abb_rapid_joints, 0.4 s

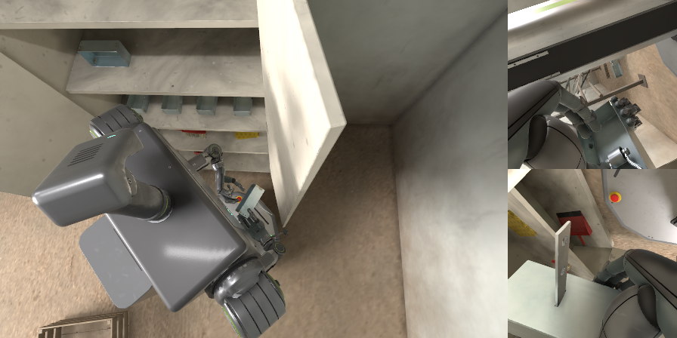R joints -18 -4 55 76 -80 47, 177 3 683, 11 91 39, -12 40 -91, 85, tips 17 6 148, 25 108 149, 5 109 149, -15 110 145, -33 107 130. L joints -19 2 81 -113 103 -24, 196 85 712, 34 -88 -33, 94 34 3, 42, tips 18 -25 149, 28 -85 149, 8 -86 149, -12 -48 79, -26 -47 71. Torso joints 880. Camera 182 -205 1994, 12 25 -96, 75 -65 -8
T_ROB_R: MoveAbsJ [-17.6,-3.8,54.6,75.6,-80.2,47.5], vmax, fine, tool0;
T_ROB_R: g_MoveTo 85.2;
T_ROB_R: Set_thumb [17.2,6.0,148.3];
T_ROB_R: Set_index [25.1,108.5,149.1];
T_ROB_R: Set_middle [5.2,109.5,148.9];
T_ROB_R: Set_ring [-14.6,110.1,144.9];
T_ROB_R: Set_little [-32.6,107.1,129.5];
T_ROB_L: MoveAbsJ [-19.1,2.1,80.6,-113.1,102.7,-24.1], vmax, fine, tool0;
T_ROB_L: g_MoveTo 42.4;
T_ROB_L: Set_thumb [18.1,-25.4,148.5];
T_ROB_L: Set_index [28.0,-85.5,149.4];
T_ROB_L: Set_middle [7.7,-85.8,149.0];
T_ROB_L: Set_ring [-11.8,-47.9,78.6];
T_ROB_L: Set_little [-25.5,-46.6,71.1];
Set_torso [879.8];

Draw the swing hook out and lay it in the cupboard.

T_ROB_R: MoveAbsJ [-17.7,-3.9,54.8,75.7,-80.3,47.3], vmax, fine, tool0;
T_ROB_R: g_MoveTo 70.3;
T_ROB_R: Set_thumb [14.2,39.0,144.6];
T_ROB_R: Set_index [24.8,88.6,149.0];
T_ROB_R: Set_middle [5.7,98.4,148.0];
T_ROB_R: Set_ring [-13.8,104.0,144.9];
T_ROB_R: Set_little [-32.6,107.3,130.1];
T_ROB_L: MoveAbsJ [-17.8,1.3,79.1,-114.5,103.3,-24.5], vmax, fine, tool0;
T_ROB_L: g_MoveTo 42.0;
T_ROB_L: Set_thumb [18.2,-25.2,148.6];
T_ROB_L: Set_index [27.9,-85.6,149.0];
T_ROB_L: Set_middle [7.7,-85.8,148.9];
T_ROB_L: Set_ring [-11.7,-48.4,78.1];
T_ROB_L: Set_little [-25.0,-46.4,71.1];
